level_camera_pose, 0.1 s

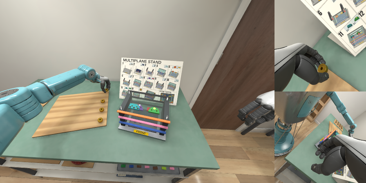R 389 275 184, 0 100 0, -100 0 4, 26, tips 16 26 125, 24 67 126, 6 68 126. L -229 437 553, 0 100 0, -24 0 -97, 23, tips 15 -26 124, 24 -63 125, 6 -64 125. Base. Head 4 39. Camera 507, 0 63 77, 100 0 0
R597569296500600500400500504026t500500500i500500500m500500500 L443609388500600500476500403023t500500500i500500500m500500500 B500500500 E500500

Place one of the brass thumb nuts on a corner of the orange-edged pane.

L452600385500600500476500403008t502488497i499506498m500506498
